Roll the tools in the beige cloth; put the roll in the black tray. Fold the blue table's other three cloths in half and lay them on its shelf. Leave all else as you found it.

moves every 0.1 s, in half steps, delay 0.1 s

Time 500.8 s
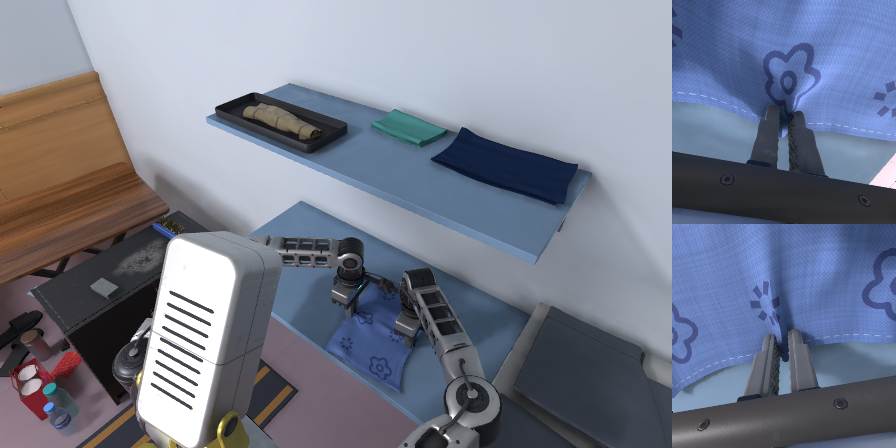C539 R539718403500600500555500583011e548660331 L503718427501600501444501417011e431664428

hold
R500506500
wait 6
R500508500
hold
hold
R500506500
hold
hold
hold
hold
R500508500
hold
hold
R500506500
hold
hold
hold
R500508500
hold
hold
R500506500
hold
hold
hold
R500508500
hold
hold
R500506500
hold
hold
hold
R500508500
hold
hold
R500506500
hold
hold
hold
R500508500
hold
hold
R500506500
hold
hold
R500508500
hold
hold
R500506500
hold
hold
hold
R500502500 L499502501
R500496500 L499496501
R499488499499500501500 L500488500
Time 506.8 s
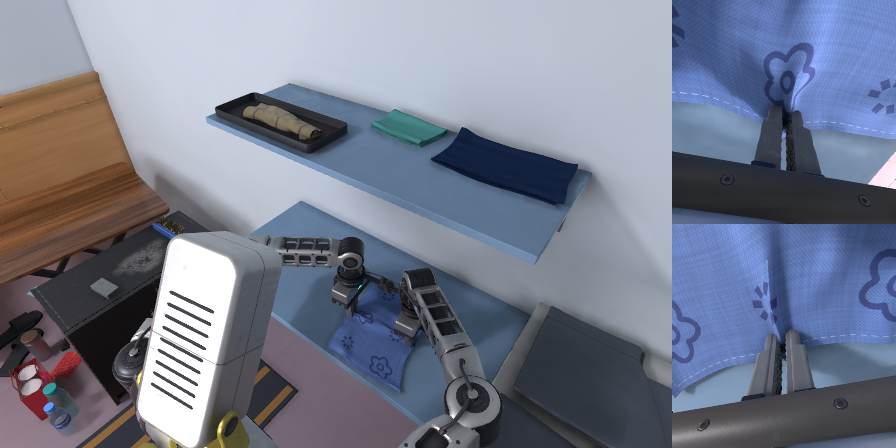C539 R539718403500600500555500583006e548660331 L503717427500600500444500417007e431664428

R499478499 L499480499
R499472496 L497472497
R496468493 L496468493
R494464490 L492464488
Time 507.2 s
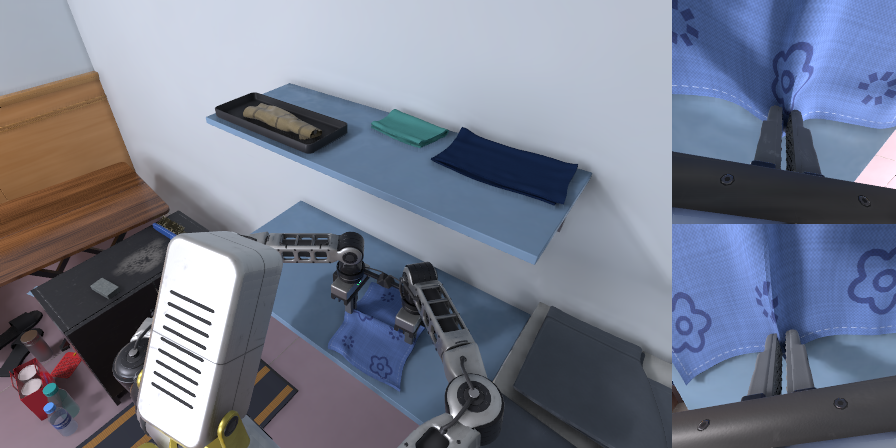C539 R538713402500600500555500583006e548658331 L503712427500600500444500417007e431662428

R491462487 L490462485
R490464482 L488462484
R488466481 L487466482
R484468476 L486468478
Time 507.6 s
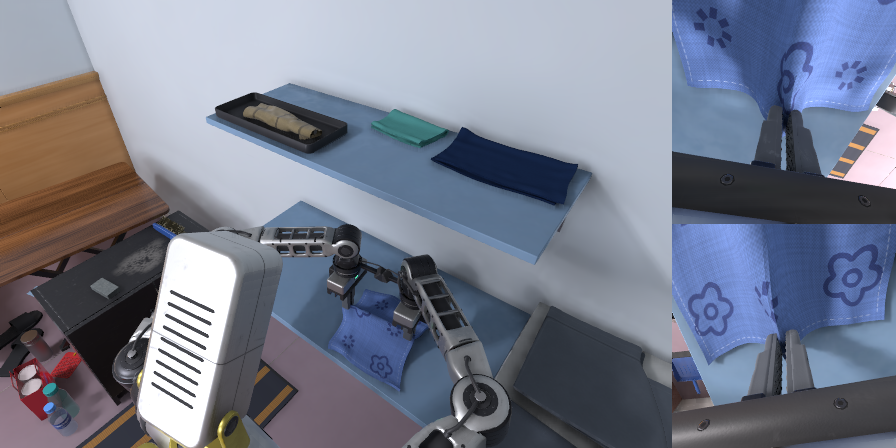C539 R536704399500600500555500583006e549654328 L500704423500600500444500417007e429658428

R483470475 L483472472
R482472473 L482472471e487480501
R479472470 L479472470
R479470470 L479470473
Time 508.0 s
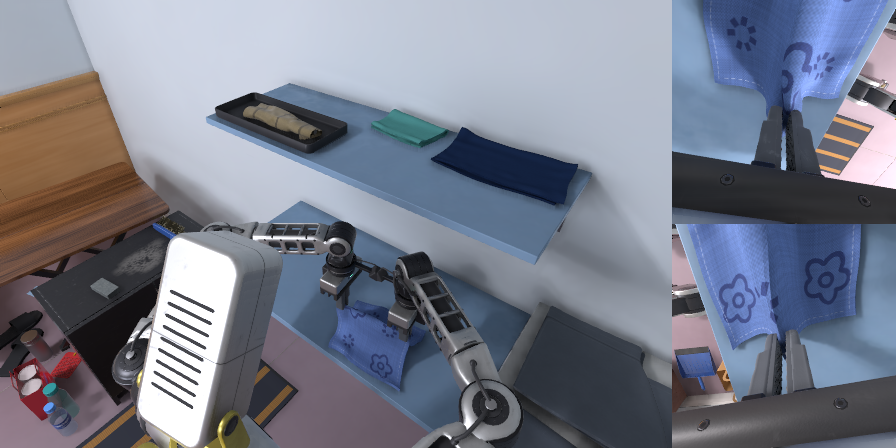C539 R532698393500600500555500583006e551650324 L496698417500600500444500417007e426655428

R479470473 L479468473500500500500
R477466475501502499500 L477468475503500500500
R476464473503502497500 L477466475504502499500
R477464475504502496500 L479464476504502496500
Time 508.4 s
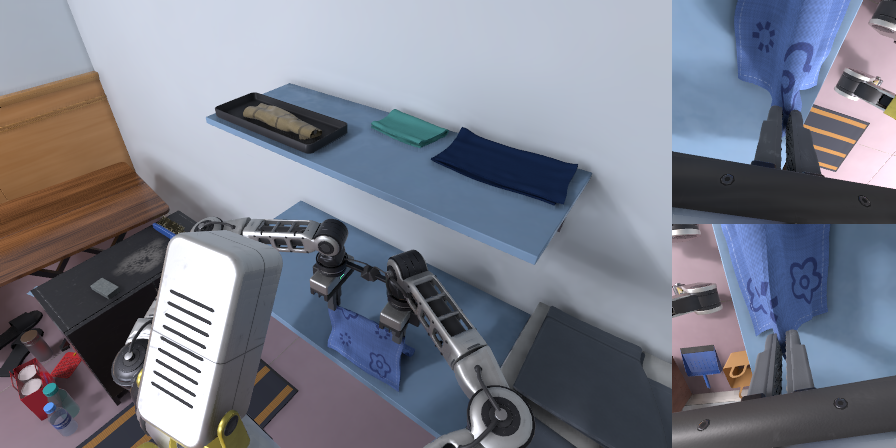C539 R527690387500600501556499583006e552646320 L491690411501600502444502417007e423651428

R479464476506504495500 L480464480506502495500
R479464479506504495500 L482466486507504496500
R478466484506504495500 L482466492507506496495e485476495
R472466495507506496500 L479464500506506495500e469470495
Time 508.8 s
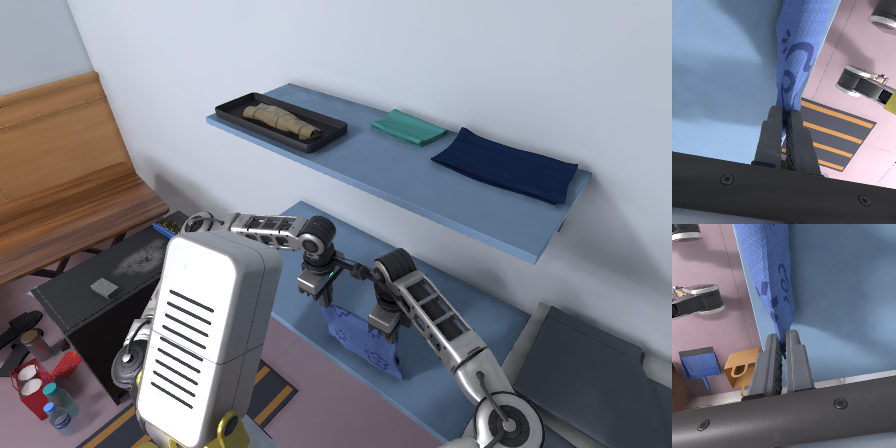C539 R523682382505600506558493581006e552641316 L487683407504600507442508419007e420647428

R463464503509508495500 L471464510507506493500e458466495
R460468509507506493500 L466468519507506493500e453478499
R459472514506506495500 L465472523507508496500e453492501
R459478523504506496500 L464478526506506498500
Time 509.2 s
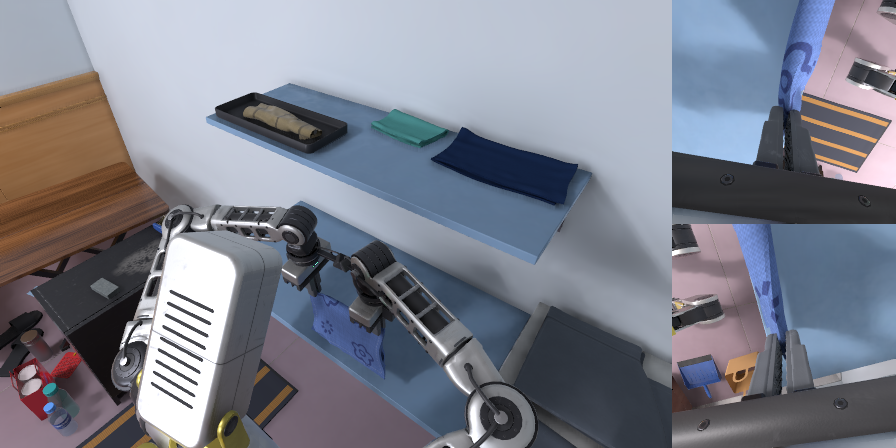C539 R515675383509599511561485578006e549636317 L481675410510599512439515422005e412641427

R459480526504504496495 L463480530504504496500
R456484531504504496500e463476530 L461482537504504496500
R455486534503504497500 L459486539504504499500
R464490529 L466490530503504497500
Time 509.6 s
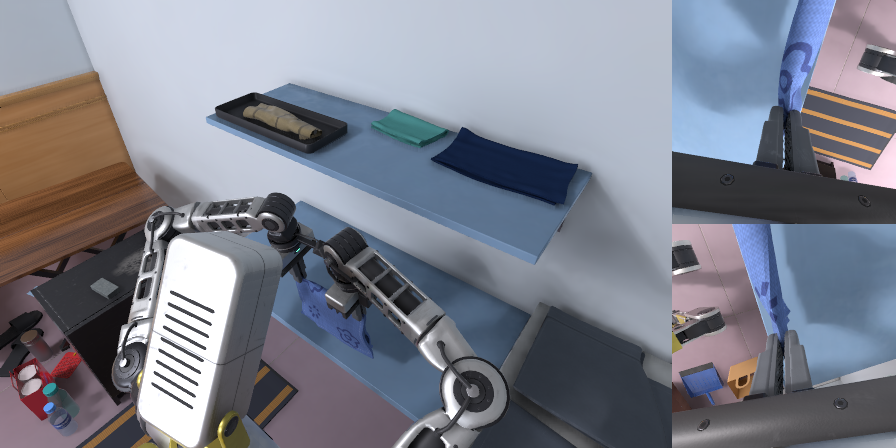C539 R505671389513598514564481575004e541631324 L472671417512598515436519425005e402642428

R475492520503502500500 L475494523
R485496510 L488496513
R496500504 L498498504501500501500
L500500500
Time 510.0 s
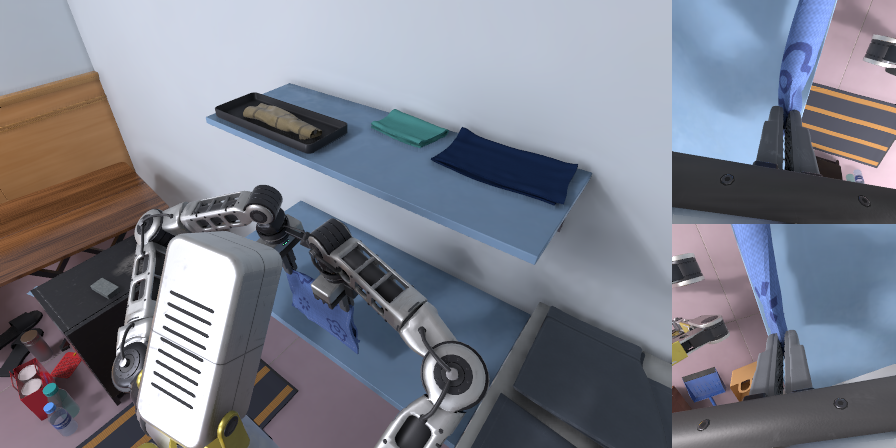C539 R500669393513598515565480574004e536629328 L467669421514598516436521426005e395644428

hold
hold
hold
hold
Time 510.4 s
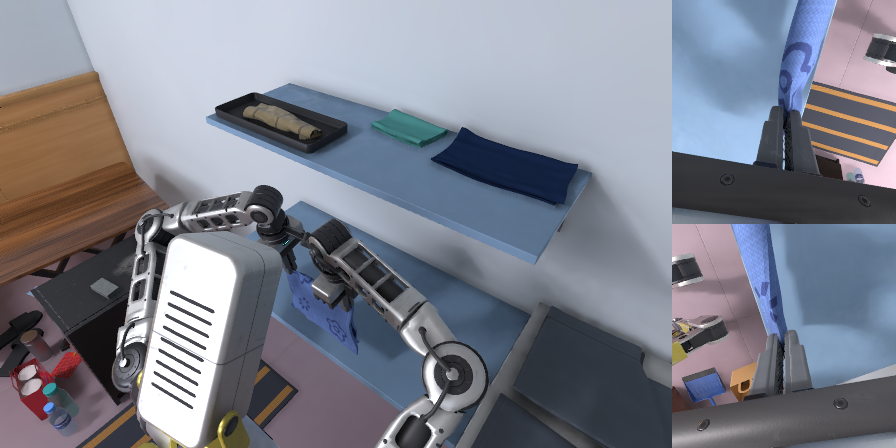C539 R500669393513598515565480574004e536629328 L467669421513598516436521426005e396644428

hold
R500494500e500492500 L500496500e497492500
R500486500e500484500 L500488500e497484500
R500480500501500499500e500478500 L500478500e499478499
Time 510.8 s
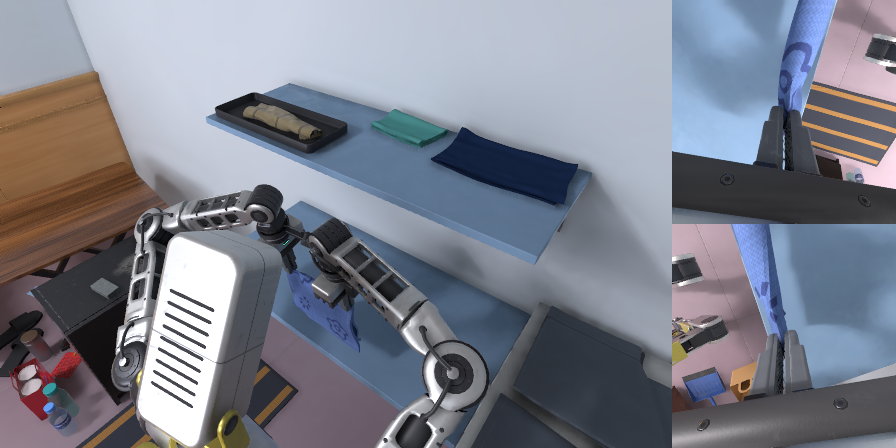C539 R500668393513598515565480574004e536628328 L467669421513598516436521426005e395643428

R500474500e500472500 L500472500e500472500
R500464500e500464500 L500464500e500464500
R500456500e499458501 L500458500e500458500
R500450500e497454500 L500452500e501456499
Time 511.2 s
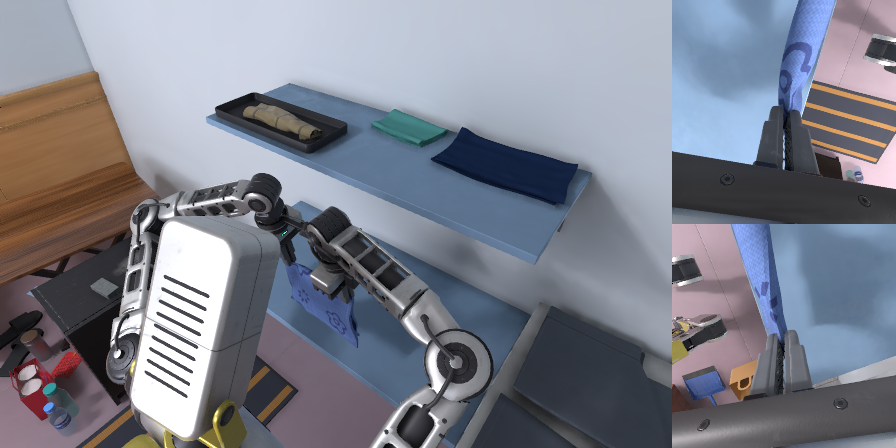C539 R500661393513598515565480574004e536622328 L467661421513598516436521426005e395637428

R500448500e496454498 L500448500e501454499
R501454499e497458500 L501452499e501458499
R500464500e500462500 L500462500e500464500
R500464500e500462500 L500466500e499464501
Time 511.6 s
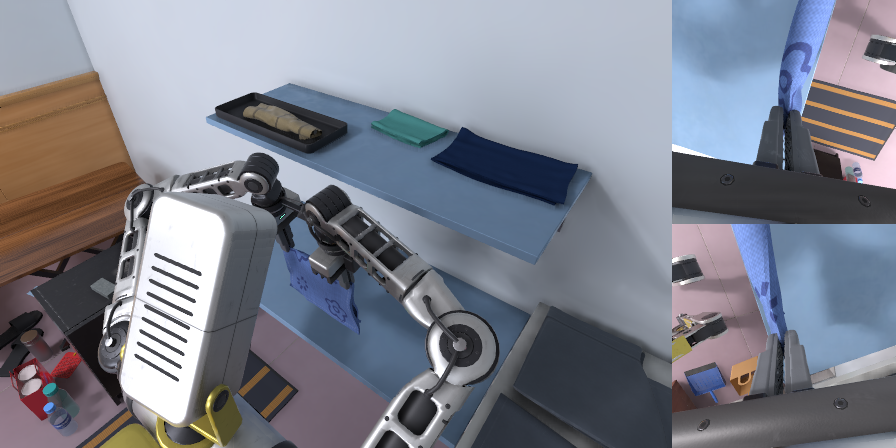C539 R500651393513598515564480574004e536612328 L468651421513598516436521426005e396627427

R500460500e499462501 L500462500e499462501
R500462500e499462501 L500462500e500462500
R500464500e500462500 L500464500e499462501
R500462500e500460500 L500460500e499460501
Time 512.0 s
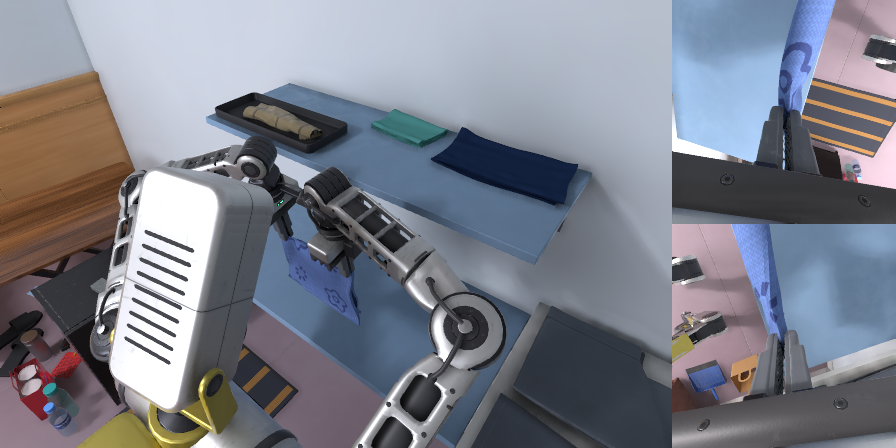C539 R500642393513598515565480574004e536604328 L468642421513598516436521426005e396618427

R500460500e500460500 L500460500e499460501
R500458500e499460501 L500458500e500460500
R500460500e499460501 L500460500e500460500
R500462500e500460500 L500462500e499460501
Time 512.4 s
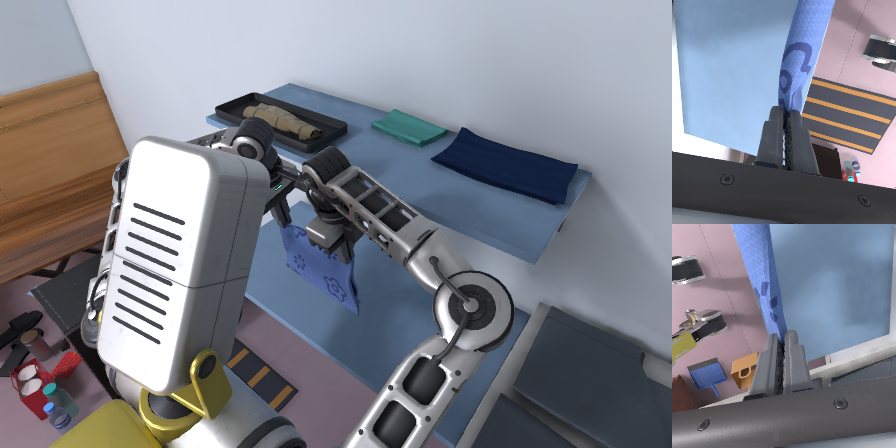C539 R500633393513598515565480574004e536595328 L468633421513598516436521426005e396610427

R500460500e500458500 L500460500e499460501
R500460500e500458500 L500460500e499460501
R500458500e500458500 L500460500e499458499
R501458499e500460500 L500458500e499458499
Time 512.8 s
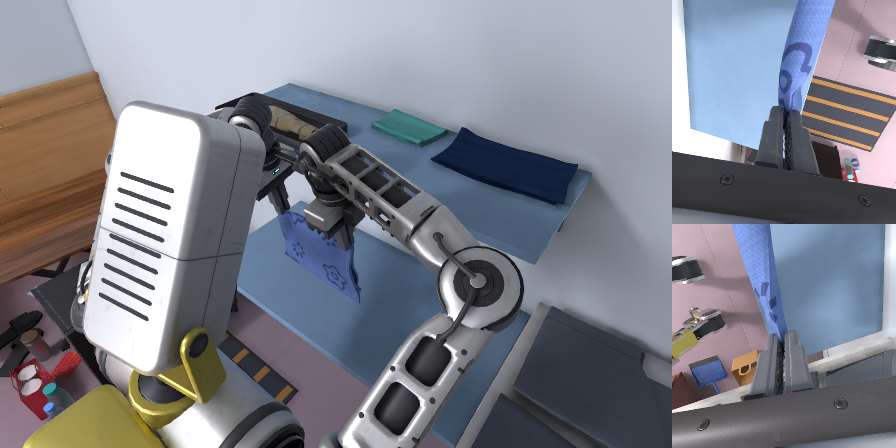C539 R500624393513598515564480574004e536586328 L468624421513598516436521426005e396600427

R500460500e500460500 L500460500e500460500
R500462500e499460501 L500460500e500462500
R500462500e499460501 L501460501e500462500
R500460500e499460501 L500460500e500462500
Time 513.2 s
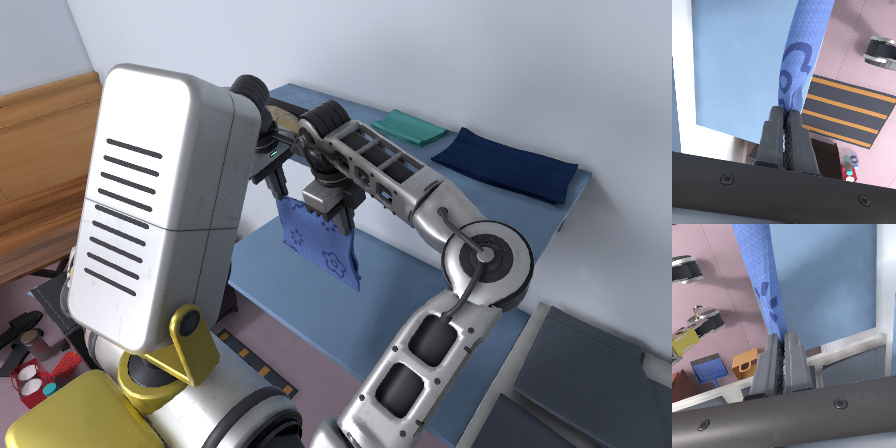C539 R500615393513598515565480574004e536577328 L467615421513598516436521426005e396591427

R500462500e500460500 L500462500e499462501
R500462500e500460500 L500462500e497460500
R501462501e500462500 L500462500e497460500
R500460500e499462501 L500462500e499462501
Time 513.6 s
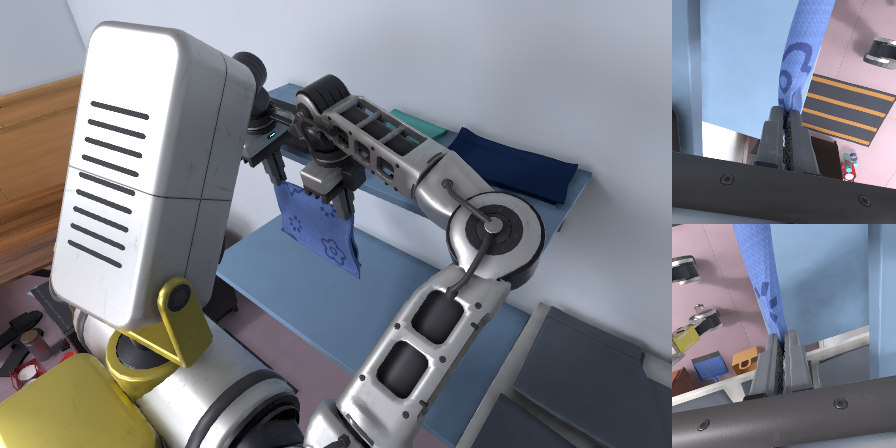C539 R500607393513598515564480574004e536568328 L468607421513598516436521426005e396583427

R500460500e500460500 L500462500e499462501
R500462500e500460500 L500462500e499460501
R501468499e501462501 L500466500e497462500
R501474499e503468500 L500474500e496468501
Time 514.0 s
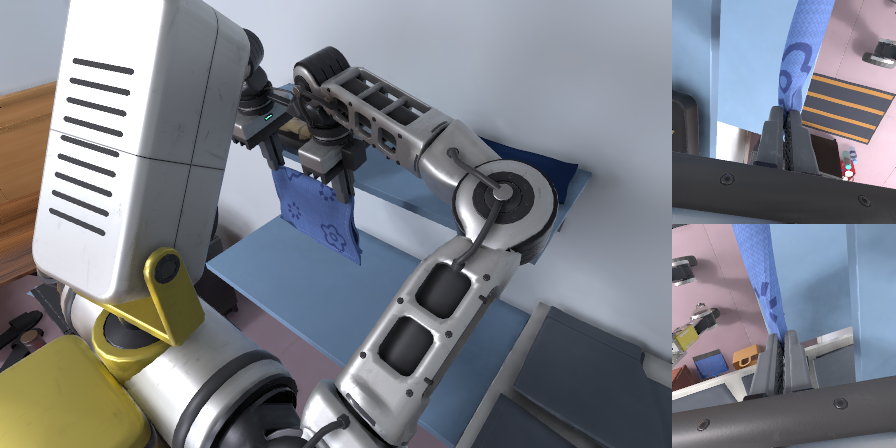C539 R500598393513598515564480574004e536559328 L468598421513598516435521426005e396574427

R500482500e501478501 L500482500e499480501
R500490500e499490501 L500490500e500490503
hold
hold
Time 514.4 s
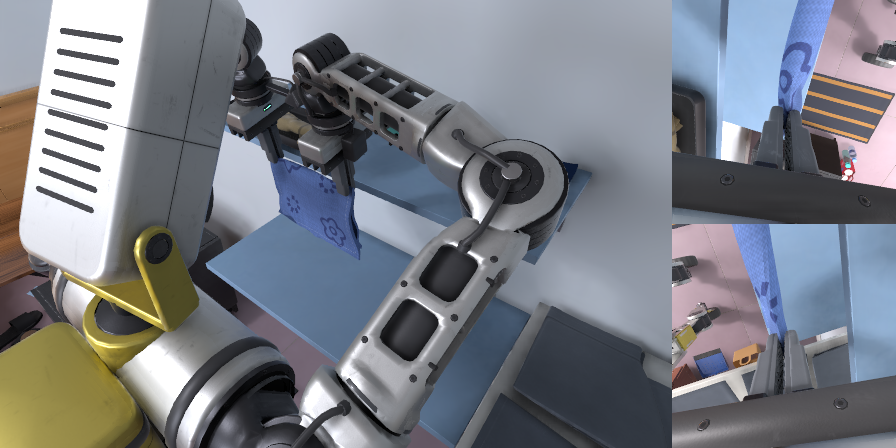C539 R500595393513598515565480574004e536554328 L468595421513598516436521426005e395569428

hold
hold
R508500509 L509498510501500499500
R517500522501500499500 L517498522
R529500536503502497500 L529498536501500499500
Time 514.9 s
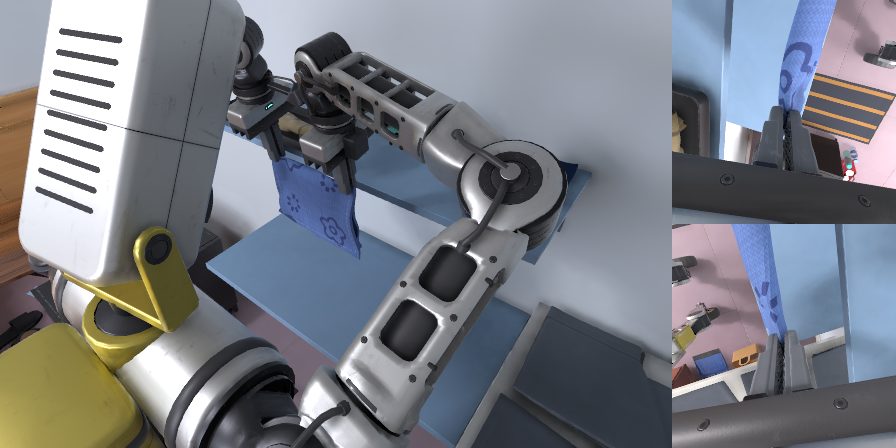C539 R501595394513598516564479574004e536555329 L469595423514598516436521426005e396569428

R538498546 L540498548503500497500
R545498554504500496500 L546498552504502496500
R546498555506500495500 L548498554505502493500
R544498549506500495500 L544500552505500493500e528496499
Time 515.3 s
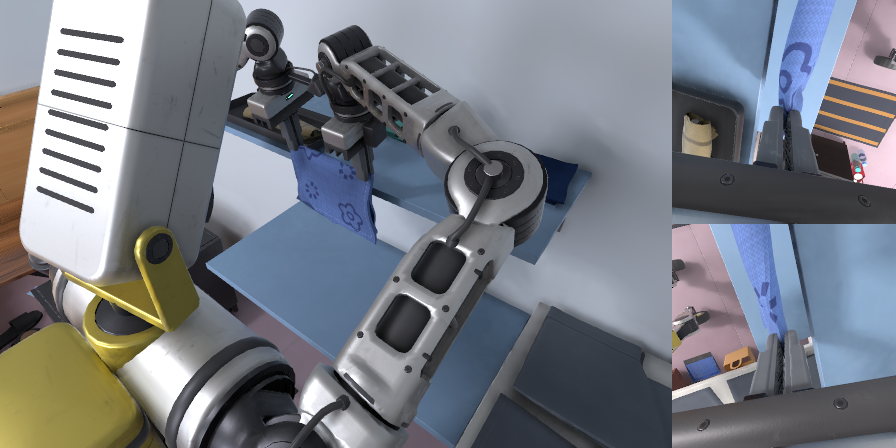C539 R510595405516597518564477573004e534557332 L478595433516597518436524427005e402569428

R538500543506500495500 L538500546506500495500
R533502540506502495500 L536500540506502495500
R530504537506502495500 L533504540506502495500
R530506534507502493500 L532506539507502493500
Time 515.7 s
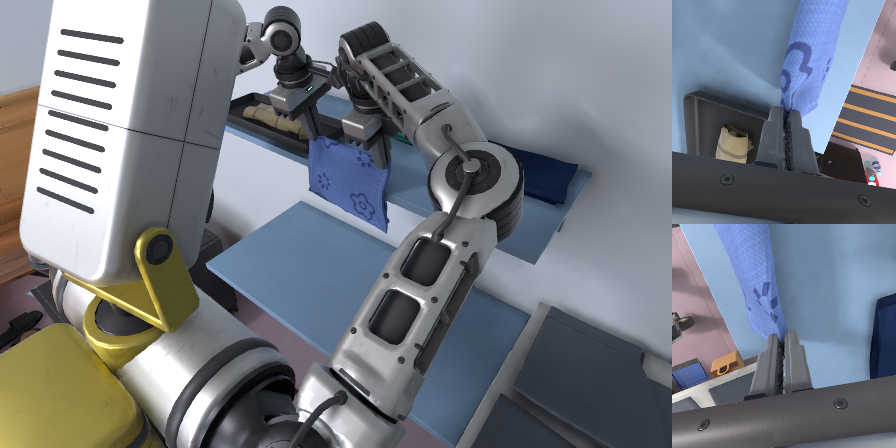C539 R518595414519596521564472571004e532559336 L486595443519596521436528429005e408569428

R530508534507502493500 L533508537507502493500
R530508534507502493500 L532508536507502493500
R528510534507502493500 L530508534509502492500
R528510531507502493500 L529510533509502492500
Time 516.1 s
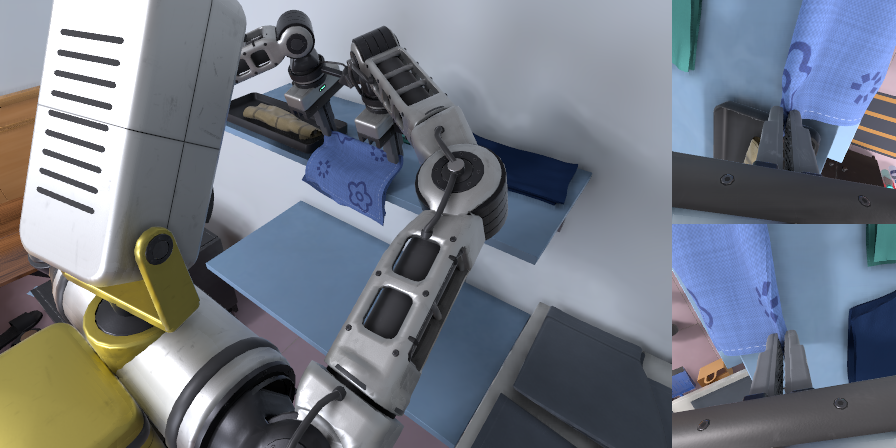C539 R525597422524594525564465569004e529561340 L493597451524594525436535431005e413571428

R526510530507502493500 L529510533507502493500
R525510528507504493500 L528510531507502493500
R525512528507504493500 L528512531507502493500e513502499
R524512527506502492500 L525512531507502493500
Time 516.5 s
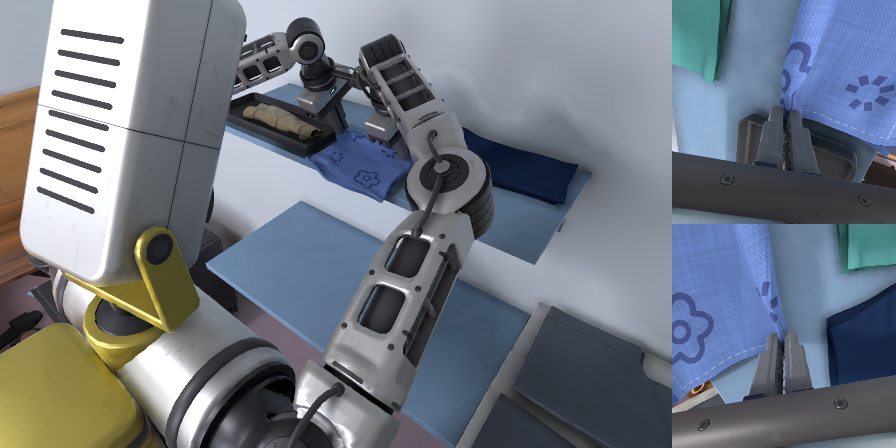C539 R531600429528591529563459566004e527564343 L500599459529591530437541434005e417573429

R523512525506502492500 L525512528506504495500
R521512524506502495500 L524512527506502495500
R521512524504502496500 L523512525506502495500
R521510524 L521512524
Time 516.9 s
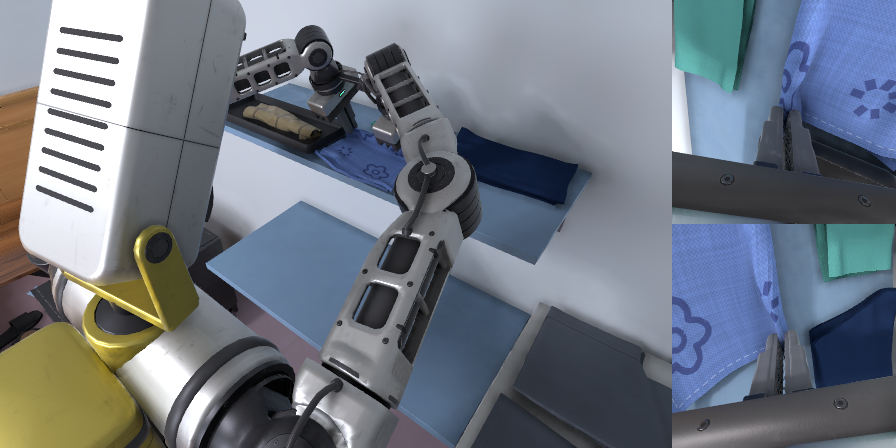C539 R536602434533589533562454563004e525567346 L505602465533588533438547437005e420574428

R520510522503500497500 L520510522503500497500
R517510519 L517508519
R513506515 L513506515
R507504507501500499500
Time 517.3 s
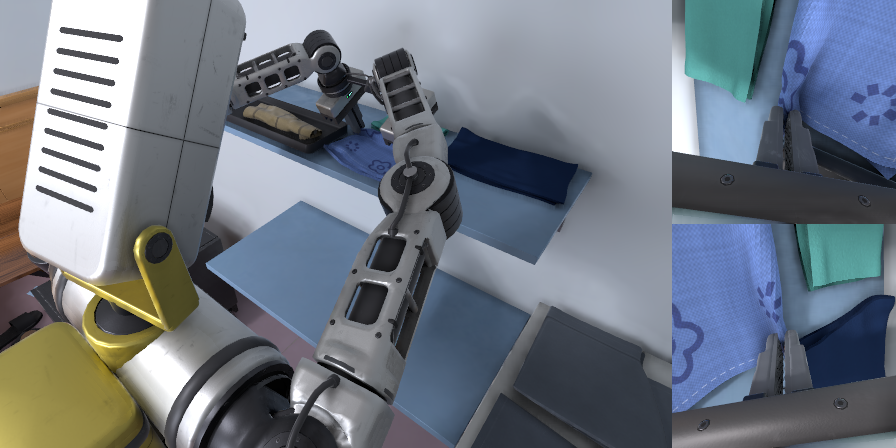C539 R540604439534588534562452562004e521570349 L509604469534588534438548438005e425576428

hold
hold
hold
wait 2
R500500500500500500510 L500502500500498500510
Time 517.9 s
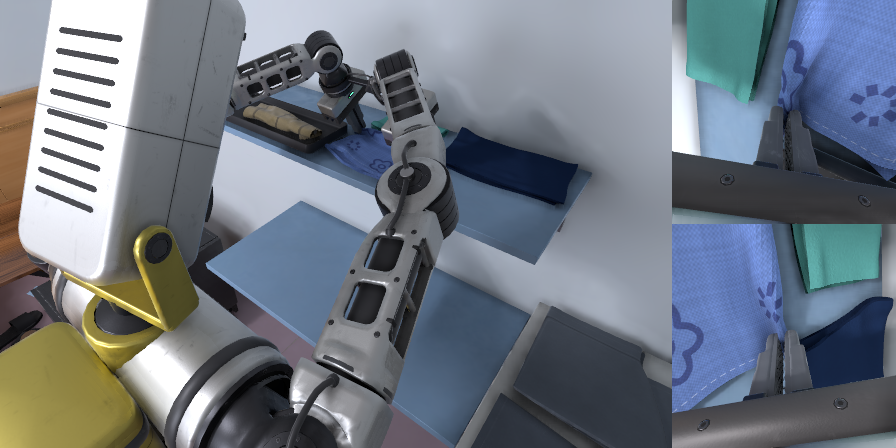C539 R540605440534587534562452562004e520571350 L510604470534587534438548438005e425576428

R501498501500500500514 L499504501499498499514
R500496500 L500500500
R497494500 L499496499
R497488497 L497488497
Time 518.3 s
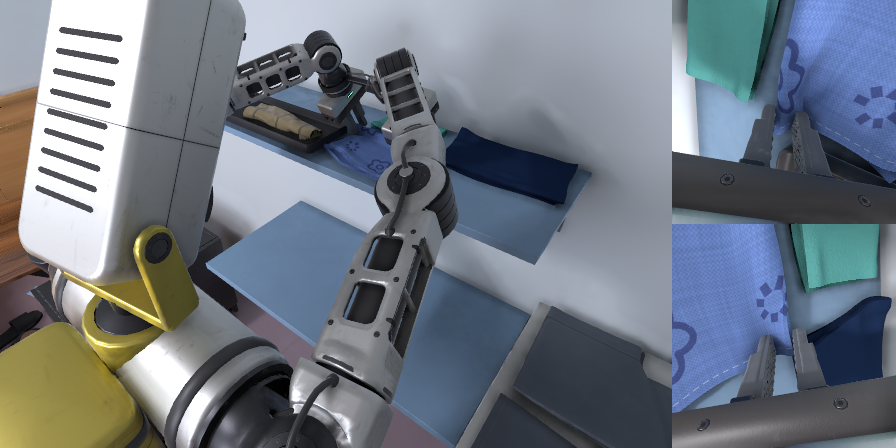C539 R540604439534587534562452562018e520570350 L509604470535587534439549437018e425576428

R496480496499500501503 L496480496500500503503
R495472494497500503500 L495472494
R491468492497500503503 L495468491497500503503
R487466488496500504500 L488466487496500504500
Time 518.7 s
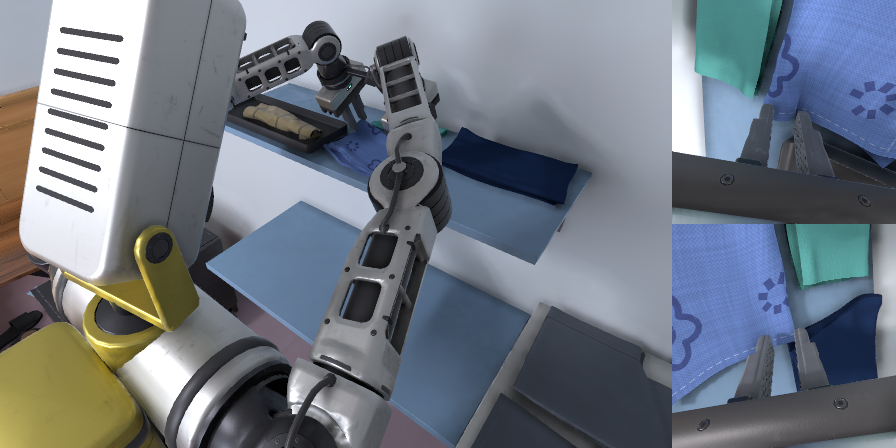C539 R539599438533588533562453563024e518569350 L508599469533588534438547437024e426574427

R485464484494498505504 L483464481494500505504
R477462475491496508500 L475462472491498508500
R470464466490496509506 L467462463488496511506e491470490
R466468461488496511500 L460466455487496512500
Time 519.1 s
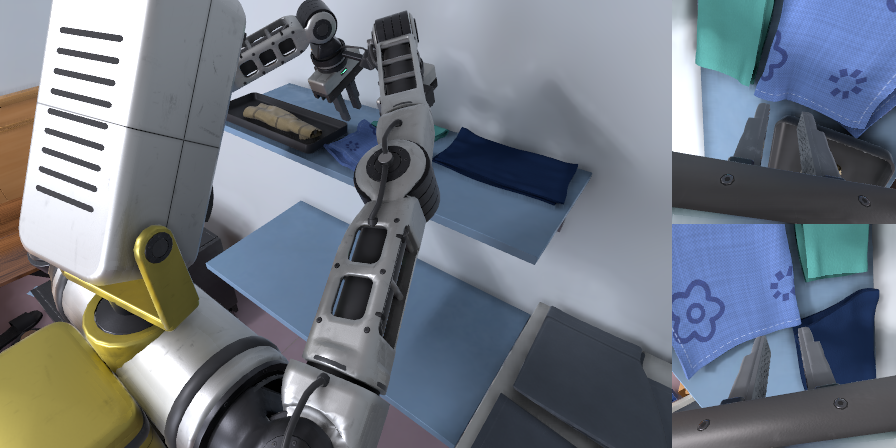C539 R535591434528592529563460566034e514565350 L504591464528591529437540434035e426570426

R466472458487496512506 L458472452488494513506
R466480461487496512500 L462480457489494512500
R471486467490496509500 L468486464490496509500
R486492481494498505500 L481494479493498507500
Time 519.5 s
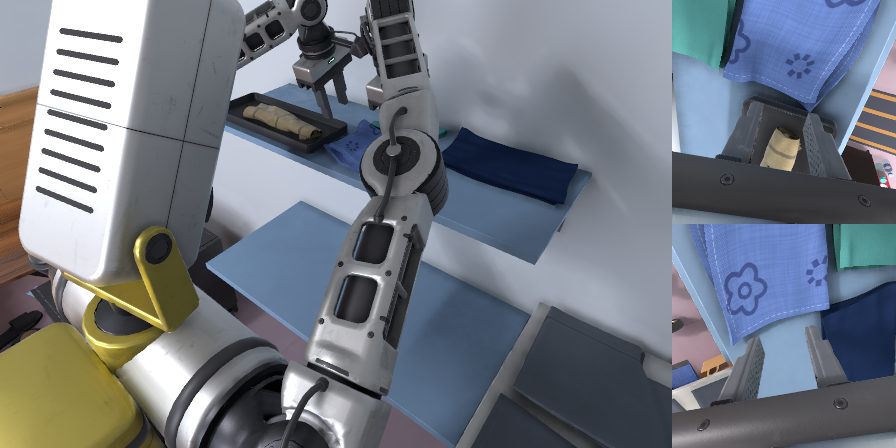C539 R527586425519596521564472571040e516560347 L495586454519596522437529428040e423565424

hold
R500502500 L500502500
hold
R499502499500500500509 L499500499500500500509
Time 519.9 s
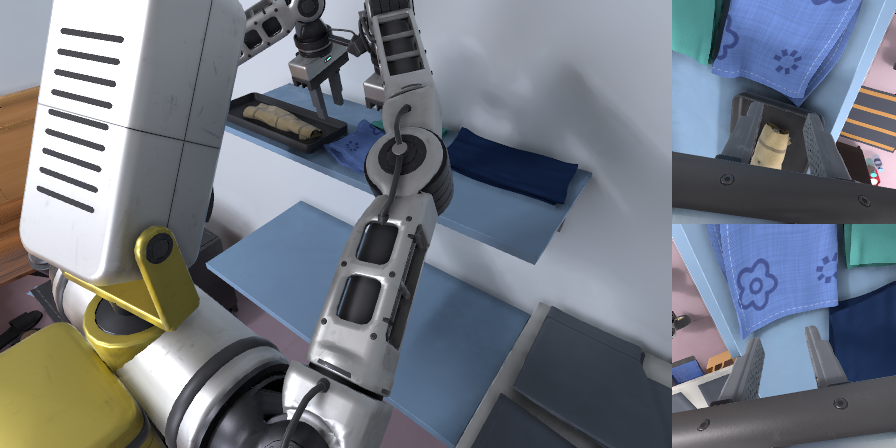C539 R526585424518597519564474572040e517559346 L494585452517597520436526427040e422564424

R497500487 L492500491
R495500473500498503518 L484500479499500501509
R489500451 L471498464
R483500432497500503510 L462498451499500501509e451496505
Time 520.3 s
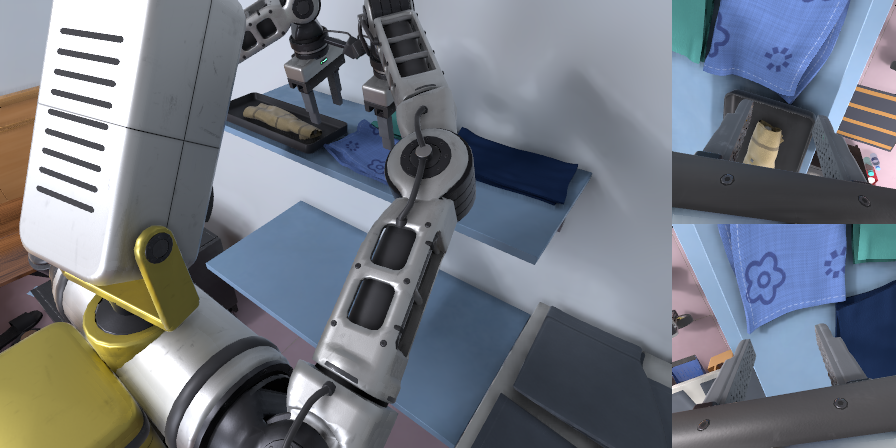C539 R525585419517597519564474573058e522559343 L491585449517597519436525427059e420565425

R479498419 L454498445e445486501
R480498414497500503509 L451498442496500501509e446486500
R482500417 L453500443e455494500
R486502421497500503508e539490444 L456500448497500503509e459492496
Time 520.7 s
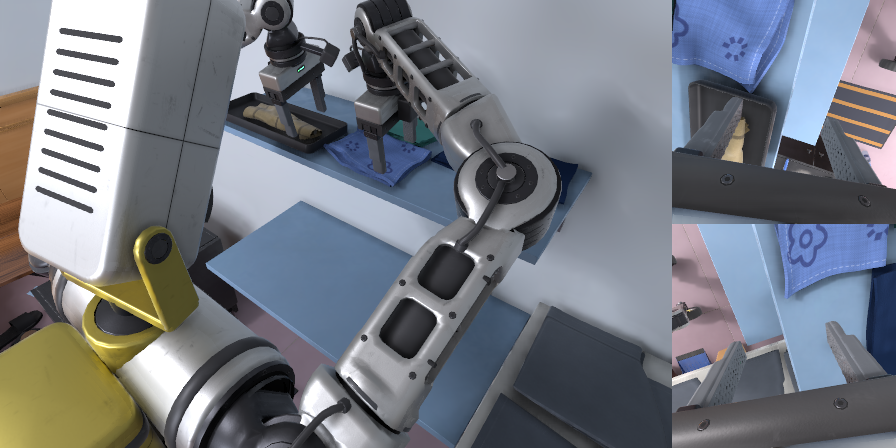C539 R521585401516597518564476573077e536556330 L481585436516597518436524427077e408563426

R489504421496500504500 L458502449e462492496
R491504417497500503508 L459504448497500503508e463498498
R494506415 L458508446e466502498
R497508415499500501508 L456510448499500501508e466504498
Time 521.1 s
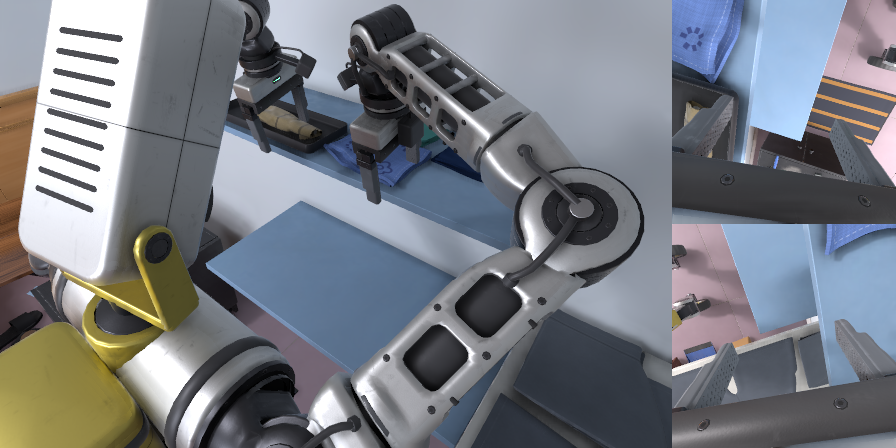C539 R519586383515597517564478573093e545555317 L471586425515597517436522426094e399562425

R498508419497500503500 L460510452499500501500e470504497
R499508429497500503509 L467508460499500501509e476502497
R499506448 L476506470e482502497
R501504467 L484504479
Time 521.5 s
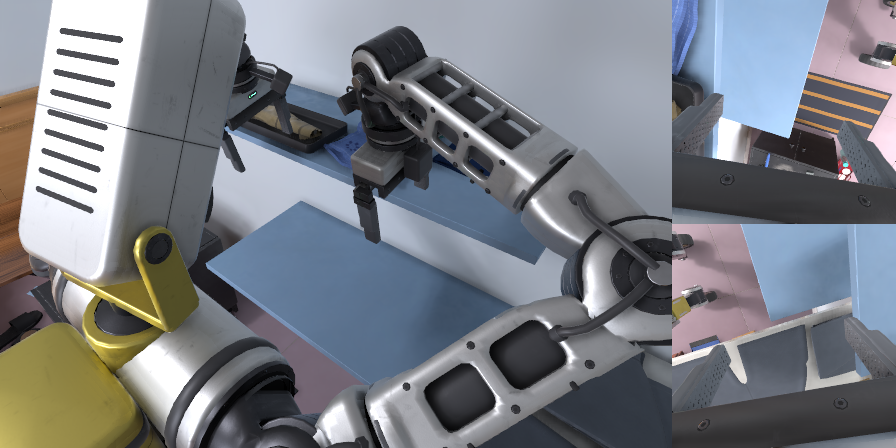C539 R518588367514598516564479574110e551556304 L463588415514598516436522426110e392563424

R500502484 L492502491499502501500
hold
hold
hold
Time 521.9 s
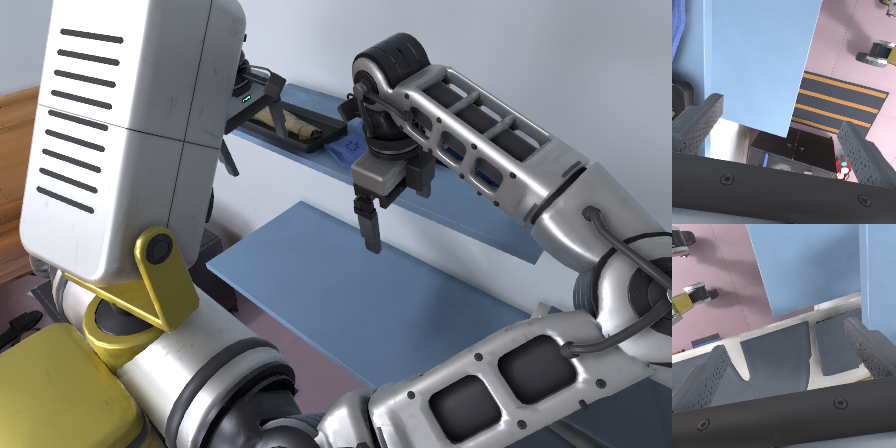C539 R518588364513598516564479574110e552557300 L462588413514598516435521427110e391563424

hold
hold
hold
hold
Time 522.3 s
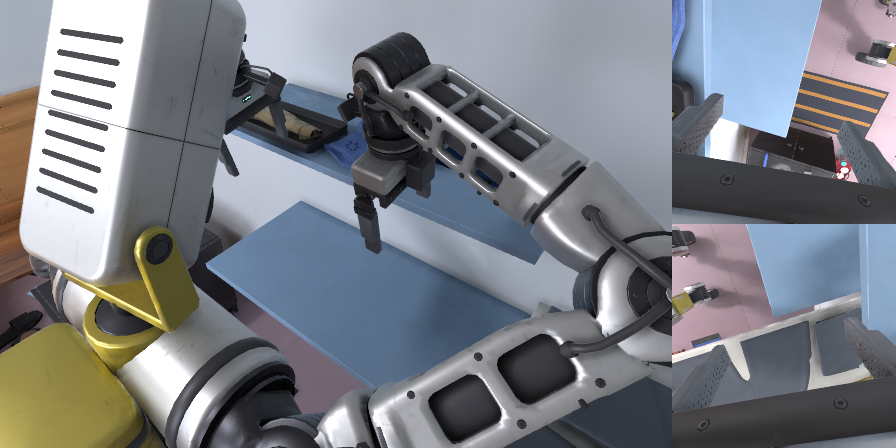C539 R518588364513598516564480574110e552557300 L462588413514598516435521427110e391563424

hold
hold
hold
hold
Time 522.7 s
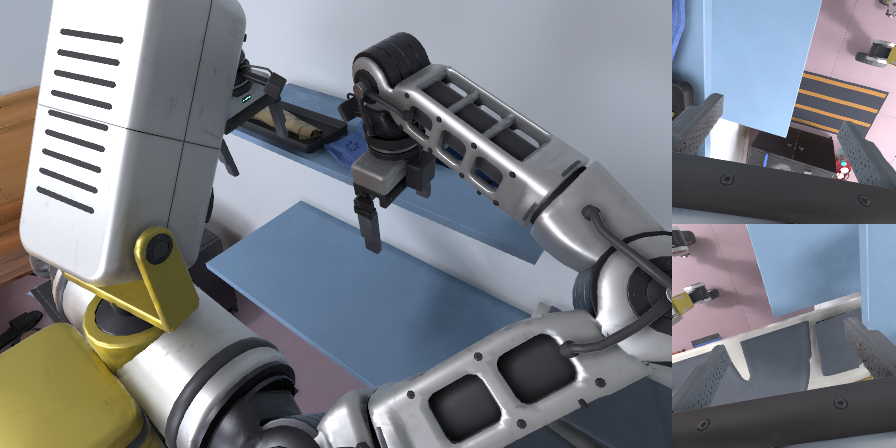C539 R518588364513598516564480574110e552557300 L462588413514598516435521427110e391563424

done
